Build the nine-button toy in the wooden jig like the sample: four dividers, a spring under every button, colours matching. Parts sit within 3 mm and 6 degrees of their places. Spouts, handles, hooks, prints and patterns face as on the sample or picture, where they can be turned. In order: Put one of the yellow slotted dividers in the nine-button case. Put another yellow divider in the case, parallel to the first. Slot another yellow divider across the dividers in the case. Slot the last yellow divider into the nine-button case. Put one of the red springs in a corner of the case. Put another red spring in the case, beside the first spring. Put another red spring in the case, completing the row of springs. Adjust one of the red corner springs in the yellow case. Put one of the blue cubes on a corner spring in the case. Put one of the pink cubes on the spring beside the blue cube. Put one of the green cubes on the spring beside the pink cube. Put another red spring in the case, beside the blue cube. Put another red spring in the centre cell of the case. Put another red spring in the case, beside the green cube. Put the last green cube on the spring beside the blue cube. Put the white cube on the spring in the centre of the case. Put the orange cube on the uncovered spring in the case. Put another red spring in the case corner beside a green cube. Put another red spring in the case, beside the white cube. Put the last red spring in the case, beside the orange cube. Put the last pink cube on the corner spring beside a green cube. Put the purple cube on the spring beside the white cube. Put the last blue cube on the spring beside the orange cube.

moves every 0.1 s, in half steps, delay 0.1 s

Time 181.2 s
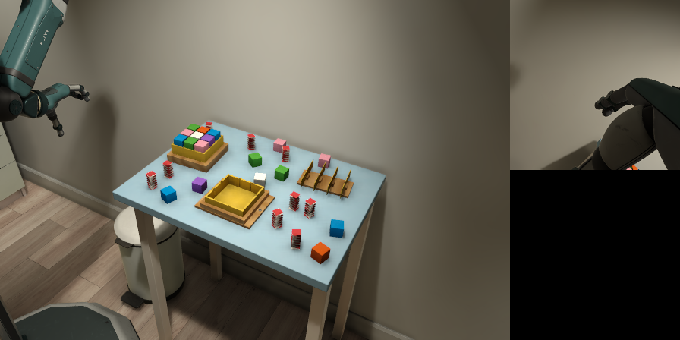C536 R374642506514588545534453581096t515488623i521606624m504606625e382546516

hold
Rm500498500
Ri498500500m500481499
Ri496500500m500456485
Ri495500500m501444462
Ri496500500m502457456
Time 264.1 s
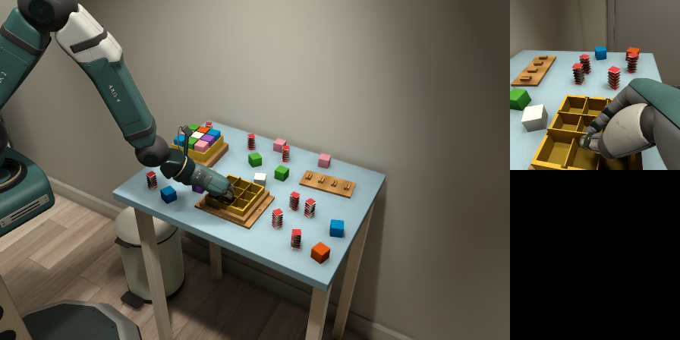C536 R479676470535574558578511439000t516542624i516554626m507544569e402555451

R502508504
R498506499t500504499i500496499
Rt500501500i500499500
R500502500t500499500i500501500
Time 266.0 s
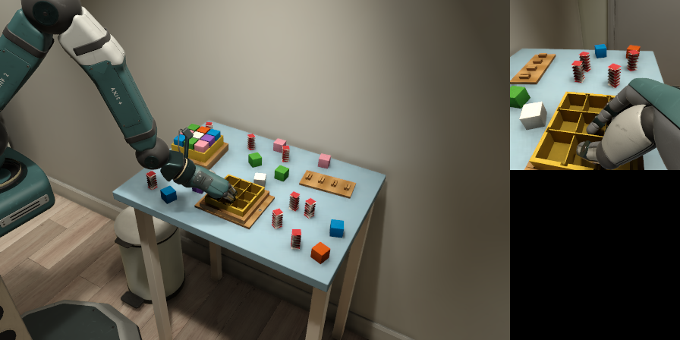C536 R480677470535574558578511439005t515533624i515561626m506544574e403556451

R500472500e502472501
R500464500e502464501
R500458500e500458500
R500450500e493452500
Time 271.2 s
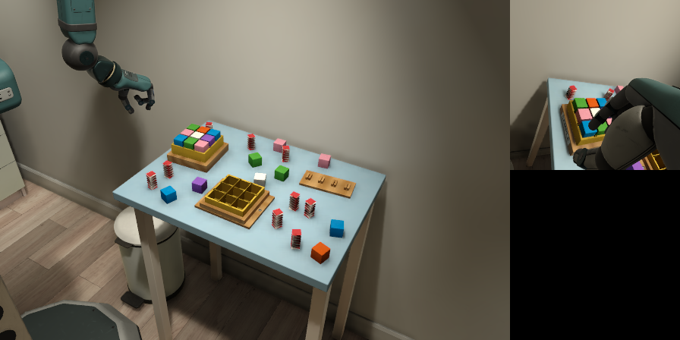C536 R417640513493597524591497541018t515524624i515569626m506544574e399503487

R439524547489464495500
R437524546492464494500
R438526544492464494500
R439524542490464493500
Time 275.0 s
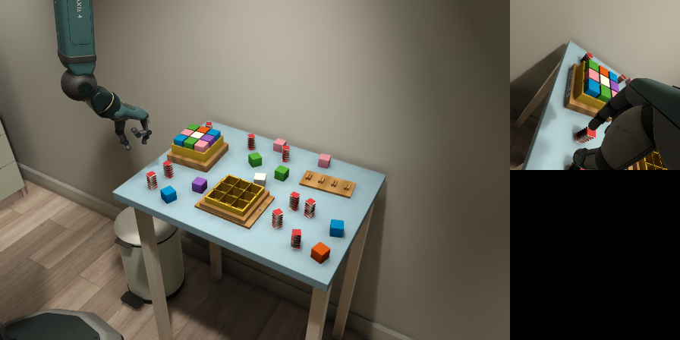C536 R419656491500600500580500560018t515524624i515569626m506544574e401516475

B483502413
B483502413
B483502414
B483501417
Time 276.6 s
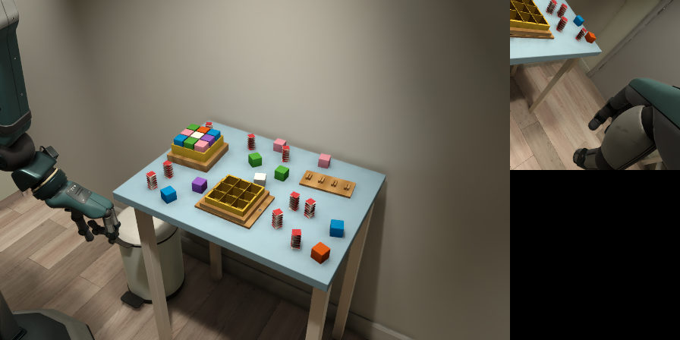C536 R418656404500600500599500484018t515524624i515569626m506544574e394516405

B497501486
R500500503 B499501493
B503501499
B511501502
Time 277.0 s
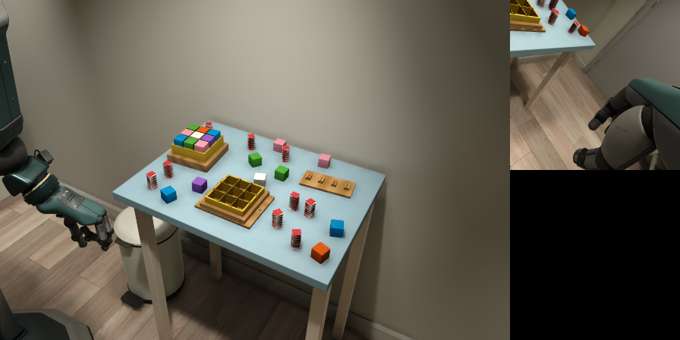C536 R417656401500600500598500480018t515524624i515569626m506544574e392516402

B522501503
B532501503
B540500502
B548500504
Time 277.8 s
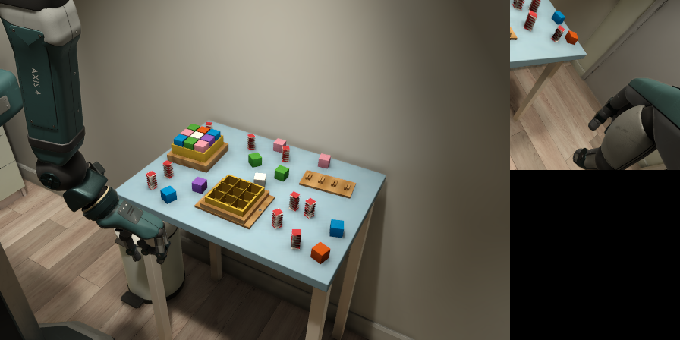C536 R448656392500600500599500485018t515524624i515569626m506544574e420516393

B570500510
B571500511
B570500512
B567500512
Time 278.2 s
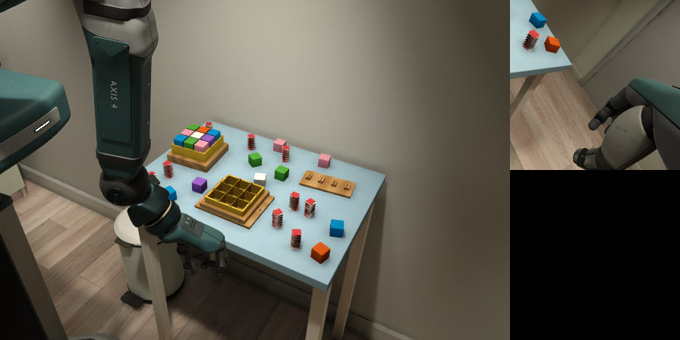C536 R476656384500600500599500488018t515524624i515569626m506544574e448516384

B562500511
B557500511
B551500510
B543500509
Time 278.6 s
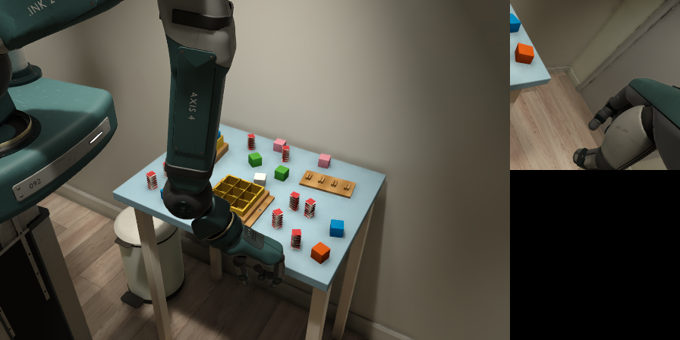C536 R501656378500600500600500492018t515524624i515569626m506544574e473516377

B534500507
B525500505
B515500503
B506500503
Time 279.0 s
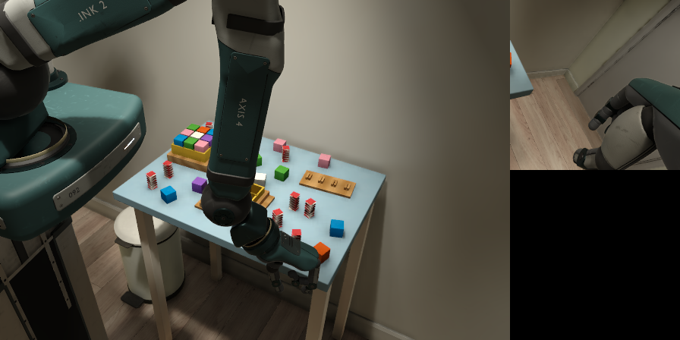C536 R514656375500600500600500493018t515524624i515569626m506544574e488516373

B501500508
B500500519
R500500500500500500500 B500500531
R501500502 B500500542
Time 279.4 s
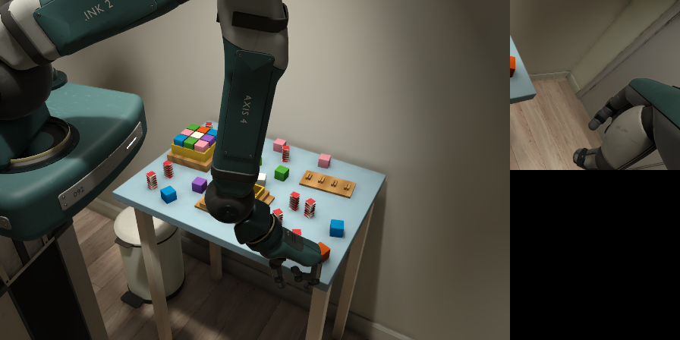C536 R514656379500600500600500497018t515524624i515569626m506544574e489516375

B500500552
B500500561
B500500568
R500500500 B500500574
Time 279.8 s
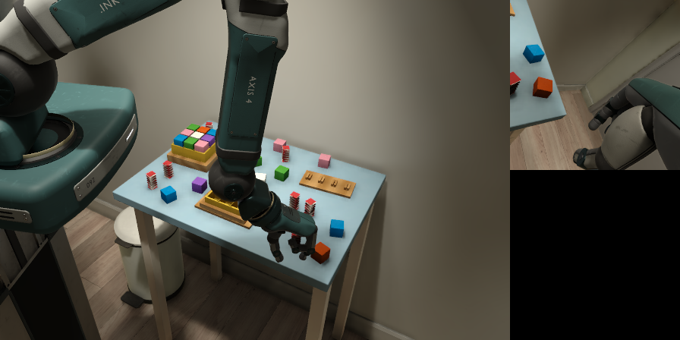C536 R513656397500600500599500512018t515524624i515569626m506544574e490515388

B500500578
B500500580
B499500580
B499500579
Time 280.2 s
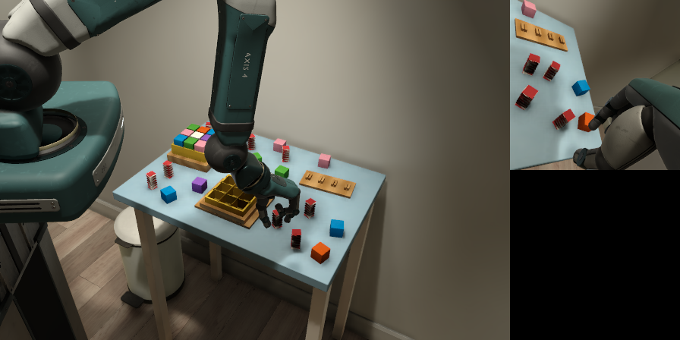C536 R507656422500600500594500535018t515524624i515569626m506544574e486515408

B500500577
B500500571
B500500563
B500500556
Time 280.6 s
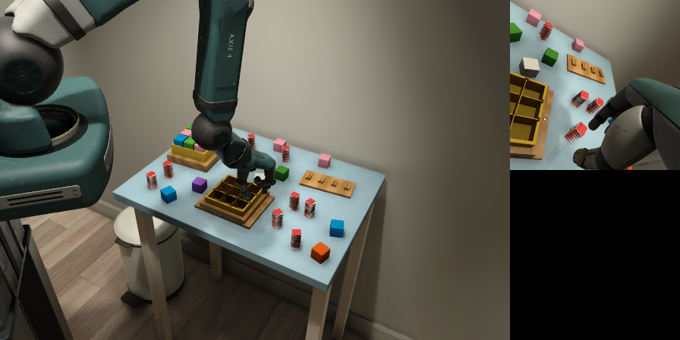C536 R496656445500600500584500554018t515524624i515569626m506544574e478515426

B500500547
B500500536
B500500524
B500500513
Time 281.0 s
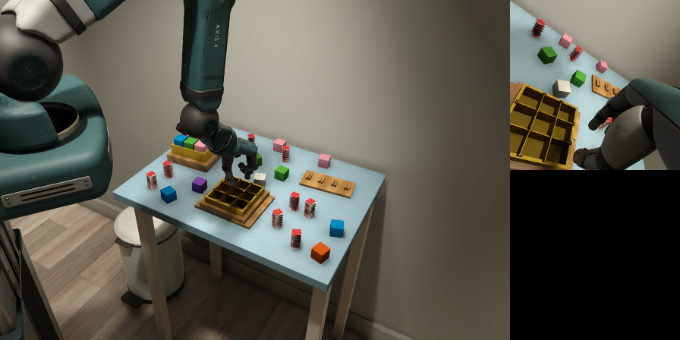C536 R487656456500600500576500565018t515524624i515569626m506544574e471515437

R502500498
hold
hold
hold
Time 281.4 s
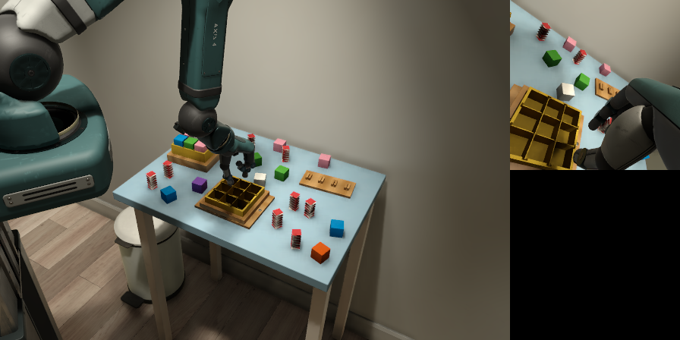C536 R486656457500600500575500566018t515524624i515569626m506544574e470515438

R502500498
R517506492500504500500
R536514485500510500500
R558522475500514500500
R572526471498516500500
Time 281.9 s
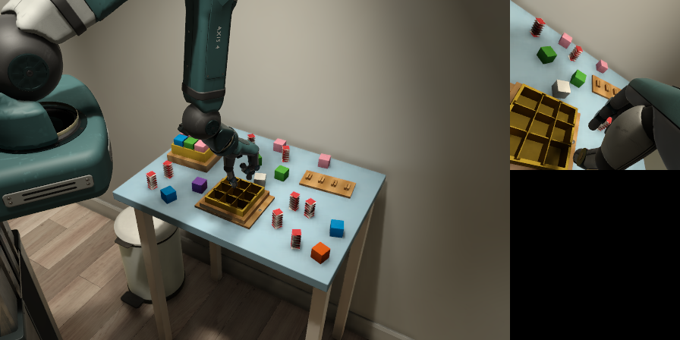C536 R490658456500600500578500563018t515524624i515569626m506544574e473517436

R577528468498516500500
R573526467500516498500
R558520471500512498500
R543514479500508500500
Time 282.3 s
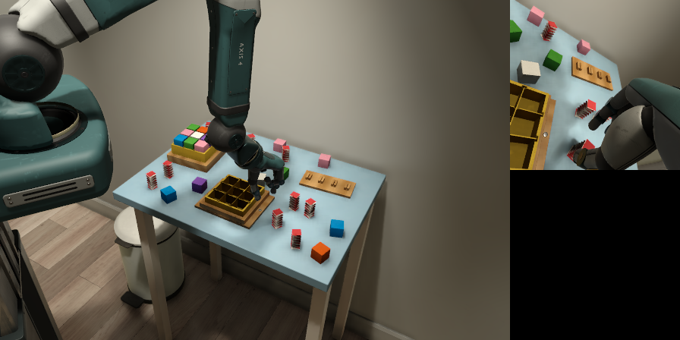C536 R505663450500600499584500554018t515524624i515569626m506544574e480523430

R524508489500504500500
hold
hold
R500498498500500500500
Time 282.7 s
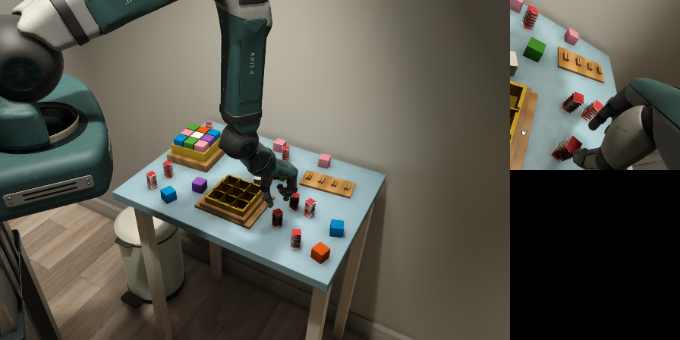C536 R511665447500600499587500550018t515524624i515569626m506544574e483525428

R500502498
R502514498
R502526498498498500500
R500534500
R500534500500498498500
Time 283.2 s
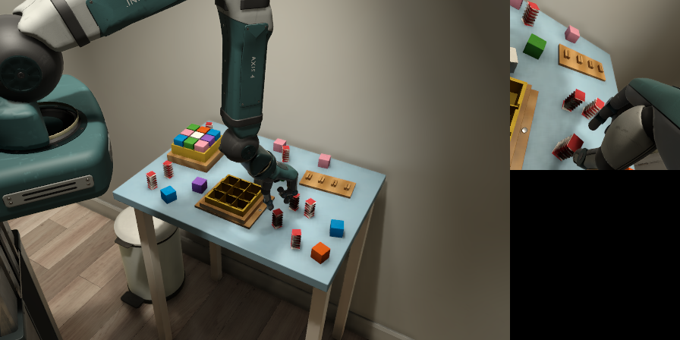C536 R511668447500600498586500550018t515524624i515569626m506544574e484527428

R500530500
R500522500
R500512500
hold
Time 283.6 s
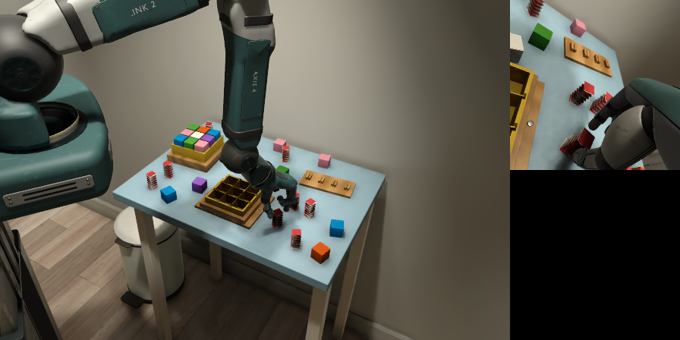C536 R511674447501600498586500551018t515524624i515569626m506544574e486534429

hold
Rt501506500i500493500
hold
Rt500505500i500493499
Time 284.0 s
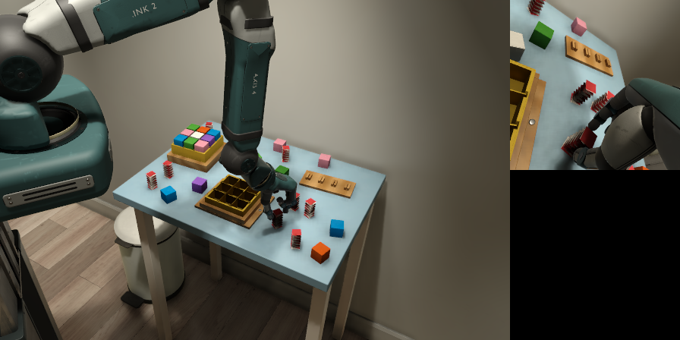C536 R511675447501600498586500551014t515526624i515567626m506544574e486534429

Rt500504500i501493499
Rt499501500i500495500
Rt500503499i500496499m500500499
Rt500504499m500500497
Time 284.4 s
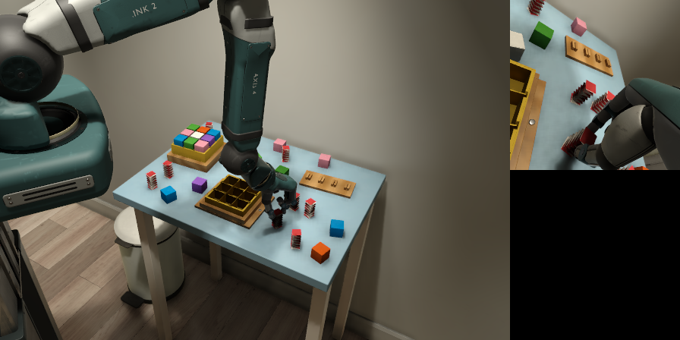C536 R511675447501600498586500551009t515529625i516561626m506544574e486534429

Rt501507498i501495498
Rt501507499i501495499m500500497
Rt501506499m500500497
hold
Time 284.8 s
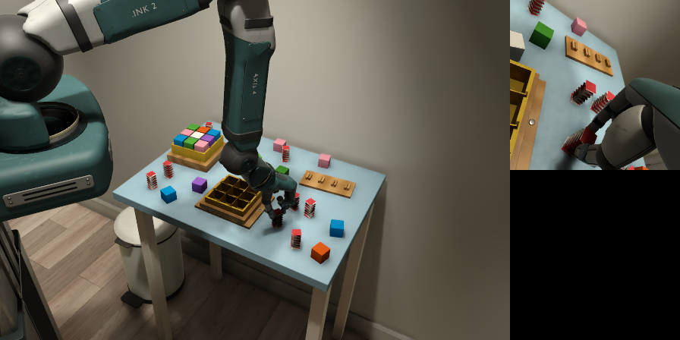C536 R511675447501600498586500551008t515530624i516561626m506544571e486534429

hold
hold
hold
R502500498
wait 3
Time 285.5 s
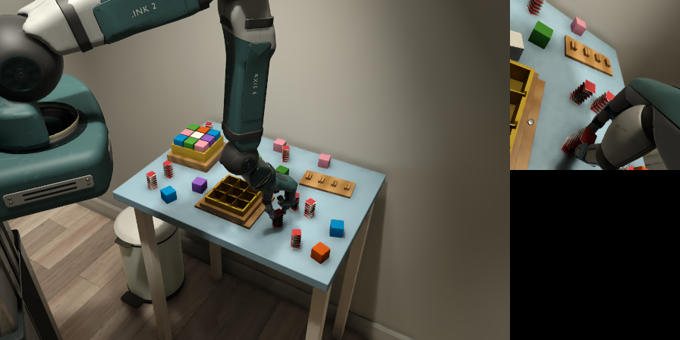C536 R511675447501600498586500551008t515530624i516561626m506544569e486534429

R496474501
R489448505500498500500
R466436514498492500500
R440438524498484500500
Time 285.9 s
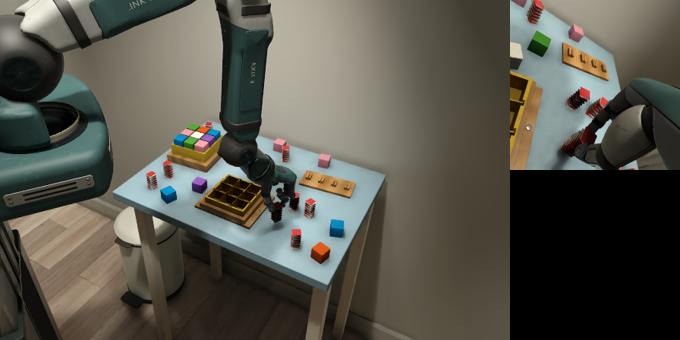C536 R510668447501600498585500552008t515530624i516561626m506544569e484529429

R416456537498478498500
R401476543500474498500
R395490547500472500500
R395496549500470500500
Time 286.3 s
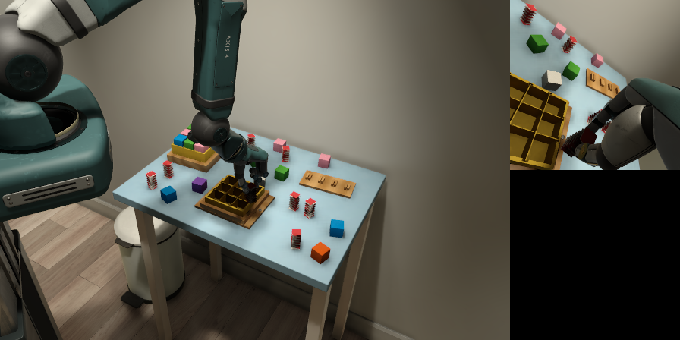C536 R492660455503600498576499566008t515530624i516561626m506544569e475520435

R392500550500466500500
R393506548500466498500
R399522545500468500500
R414538539500472500500
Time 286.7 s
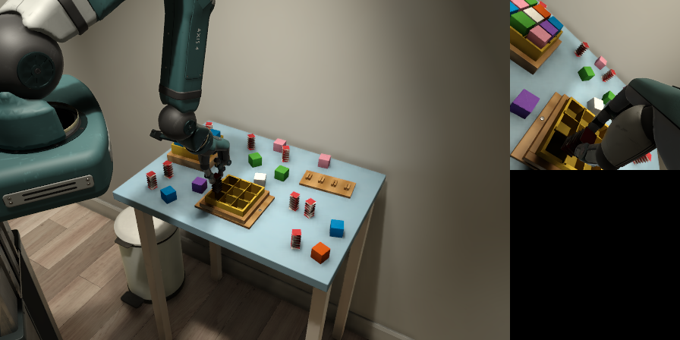C536 R470660464505600499558498582008t515530624i516561626m506544569e464520448

R446550523500482500500
R481550508
R506532497500502500500
R517510492500502498500
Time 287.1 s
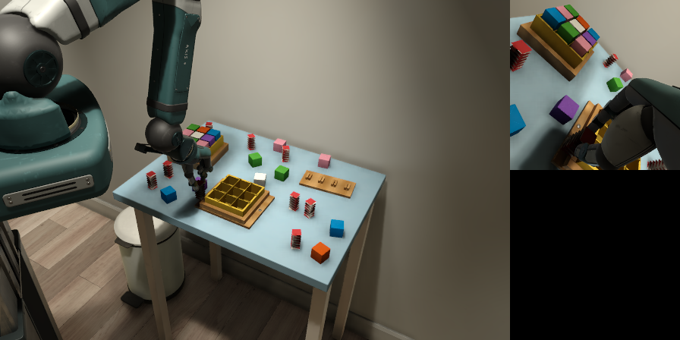C536 R462670468505600499549499587008t515530624i516561626m506544569e458530457

R517500490499502496500
R511496491
R502484498500498498500
R498468502500496498500
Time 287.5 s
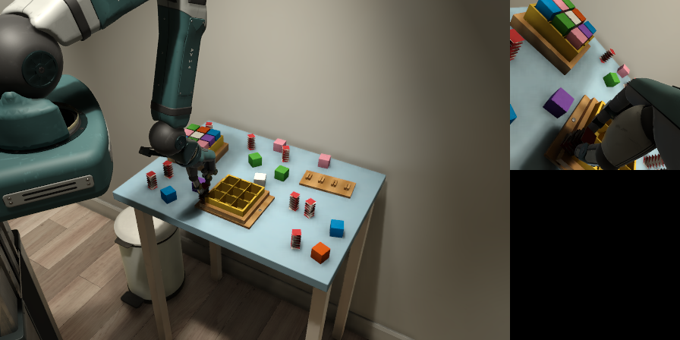C536 R465670466507600498550498587008t515530624i516561626m506544569e461532456

R513454494497496496500
R539450483495498491500
R562462472493502489500
R575480468494504487500
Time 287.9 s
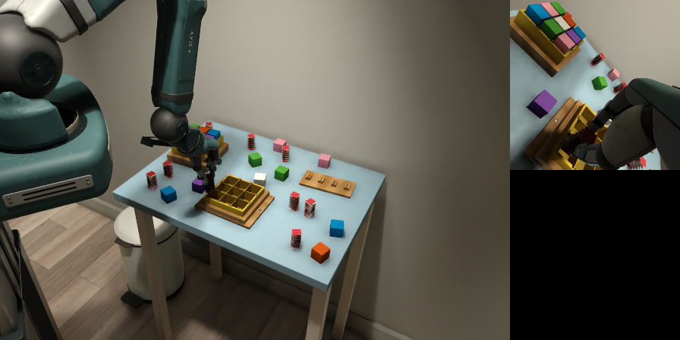C536 R470661464512599496548498588008t515530624i516561626m506544569e461523452

R575494468494504487500
R569502469493504489500
R554512475493502491500
R537518483495500493500
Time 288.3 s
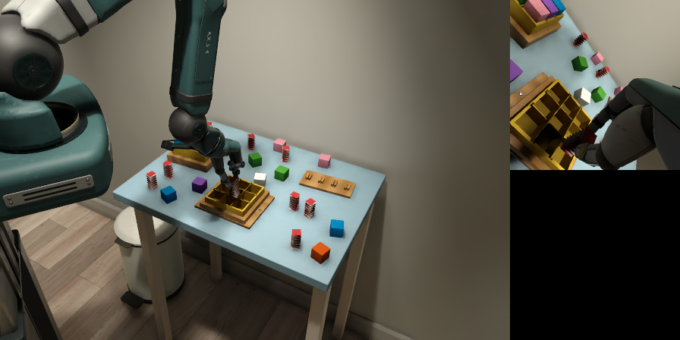C536 R485660458520598491550498586008t515530624i516561626m506544569e469520443

R517514490
hold
hold
hold
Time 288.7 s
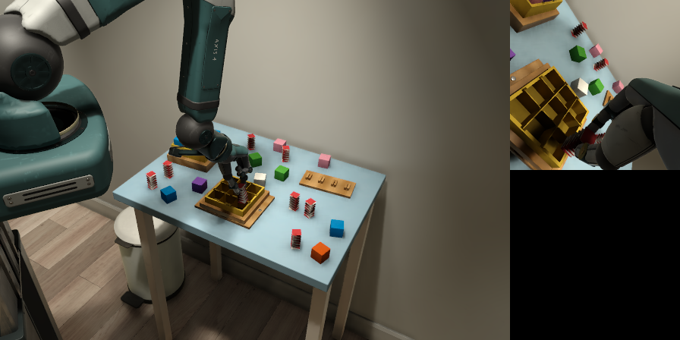C536 R488662456522597489550498587008t515530624i516561626m506544569e472523442

hold
R483498508502500502500
R464496515505498507500t501504499i500495499
R444494525507498509500i500496499
R433494531509498511500m500500501
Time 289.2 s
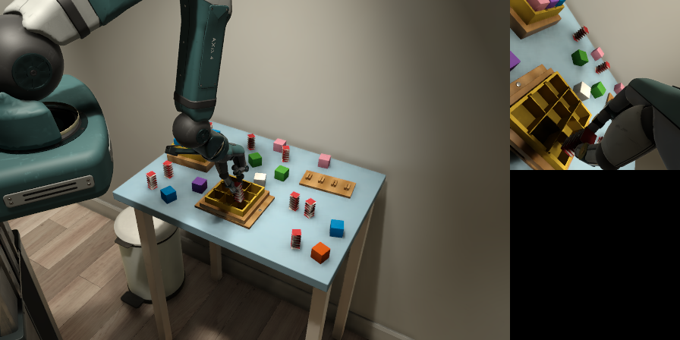C536 R484662458520598491550498587008t516530624i516561626m506544569e470522443

R423496536508496513500t500503499
R420502538508496515500
R429522533506498515500m500500501
R444540525506502515500i500497499
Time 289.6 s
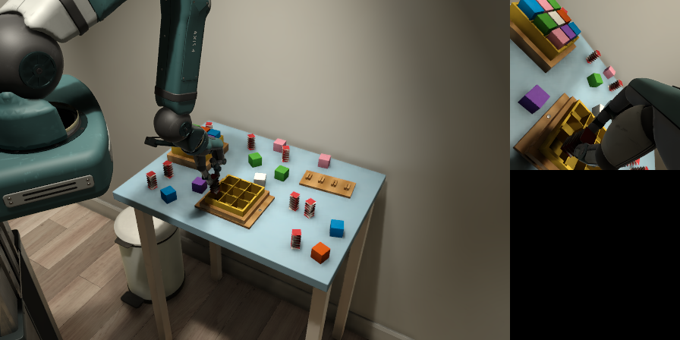C536 R469661465511599497548498588008t516529624i515561626m506544570e461522451

R470546514m500500501
R492540503501504504500
R507524495m500500501
R515506492500502498500
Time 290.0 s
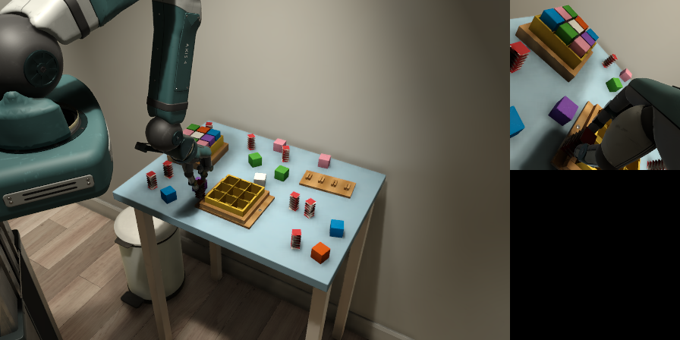C536 R462670468504600499550499587008t516529624i515561626m506544571e458531457

R517500490499500496500
R515500490
R513500492498500498500
R511498495
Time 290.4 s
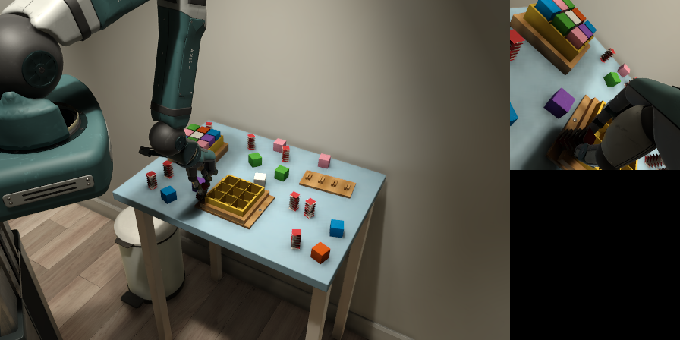C536 R465671466506600498550499586008t516529624i515561626m506544571e461532456

R502482500500498498500
R496460503500496498500
R504436497497494496500
R522426489495494491500
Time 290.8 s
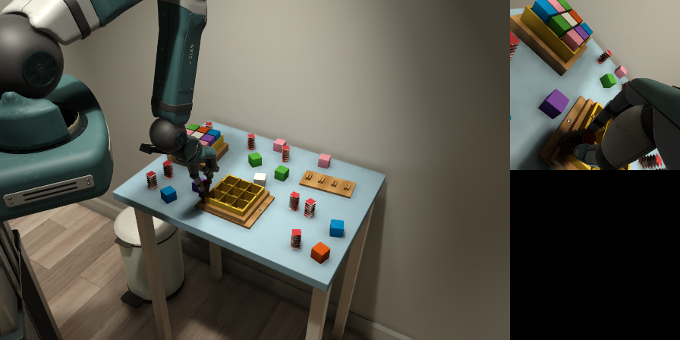C536 R465667466508600498549498587008t516529624i515561626m506544571e460528455

R550446476493498489500
R573476467494504487500
R581506466493508489500
R577524466493508489500
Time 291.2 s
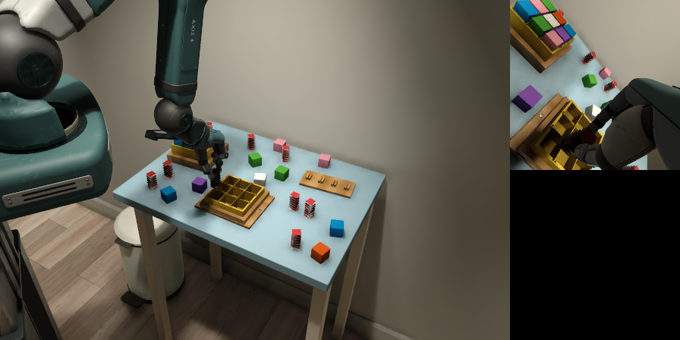C536 R475656462515599494548498588008t516529624i515561626m506544571e463516446

R558532473493504491500
R537530483495500493500
R517518490
Rt500503500
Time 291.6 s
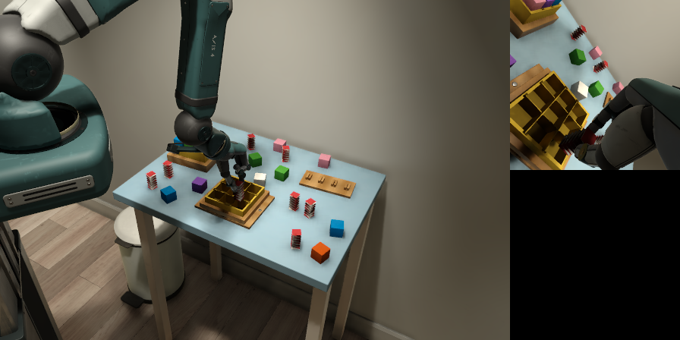C536 R487661457521597489551499586008t516529624i515561626m506544571e471522442

hold
hold
R500510502499502504500t500506499i501495499
R501522504499504508500m500500499
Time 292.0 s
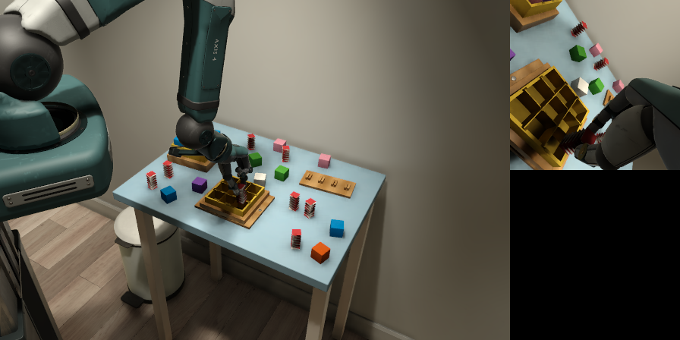C536 R488662456521597489551499586009t516529625i515561626m506544571e472523441

R501536504m500500498
R500544502i501494499
R498540500m500500498
R500528500500500500500t500504499i500496499
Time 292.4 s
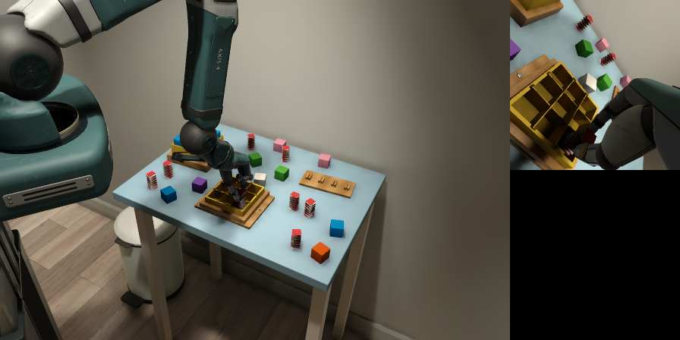C536 R488669457518598488552501585008t515530625i516561626m506544570e474529443

R500514500t500501500i500499500m500500501
Rt500499500i500501500m500500501
Rt500497500i500503500
R500500500t500495500i500505500
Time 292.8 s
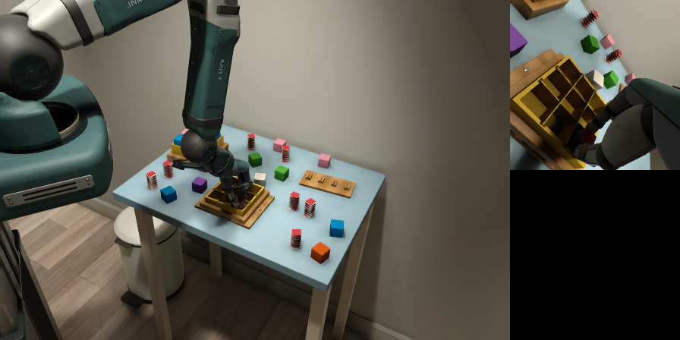C536 R488673457518598488552501585009t515529625i516562627m507544570e475533444

Ri499507499m500500502
Rt500499499i500504499
Rm500499503
Rt500502500m500500502
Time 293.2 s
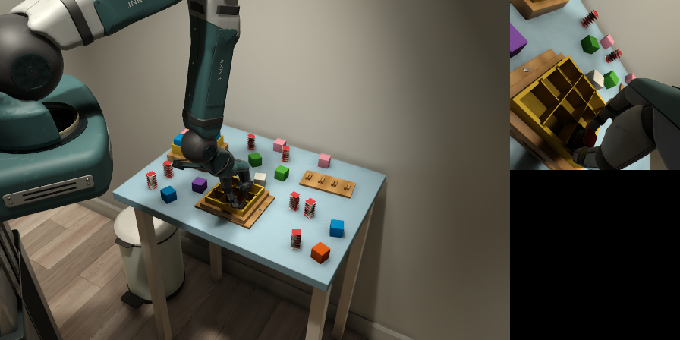C536 R488673457518598488552501585016t515525625i515568626m507544571e475533444

Rt500501500m500500502
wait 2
R500484500
R500468500
R500458498
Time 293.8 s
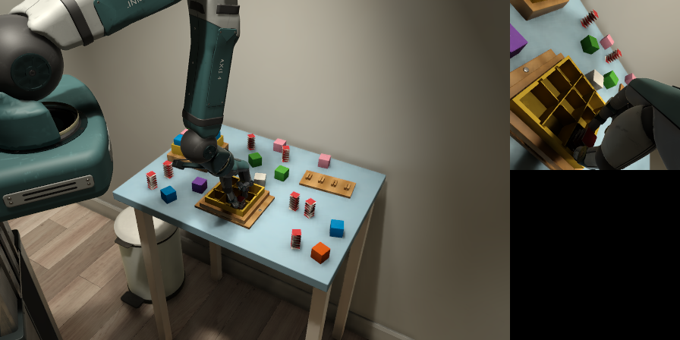C536 R488672457518598488552501585014t515526624i516568625m507544574e474532444

R500458498
R500472500
hold
hold
